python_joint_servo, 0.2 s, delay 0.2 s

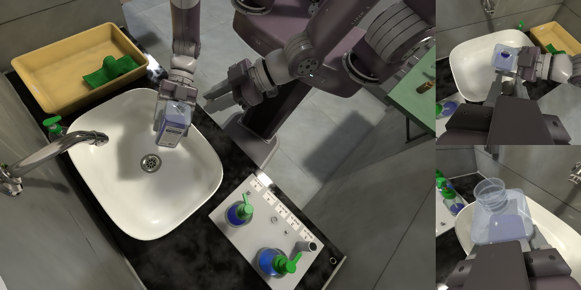R joints 7 28 48 105 -34 -63 -22, 501 -130 970, 78 41 -47, 58 -75 32, 67. L joints -31 8 36 118 -23 -32 6, 415 -73 1058, 52 -54 -66, -74 -67 -3, 28. Torso joints 781. Base. Camera 679 83 1476, -40 -16 -90, -59 79 13
right.servo_j([0.117, 0.493, 0.837, 1.830, -0.594, -1.095, -0.384])
right.gripper.move(0.067)
left.servo_j([-0.533, 0.136, 0.632, 2.057, -0.394, -0.557, 0.113])
left.gripper.move(0.028)
torso.move(0.781)
base.move(0.000, 0.000, 0.000)

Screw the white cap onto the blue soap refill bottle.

right.servo_j([0.117, 0.491, 0.837, 1.833, -0.593, -1.097, -0.385])
right.gripper.move(0.061)
left.servo_j([-0.553, 0.145, 0.561, 1.965, -0.417, -0.521, 0.143])
left.gripper.move(0.018)
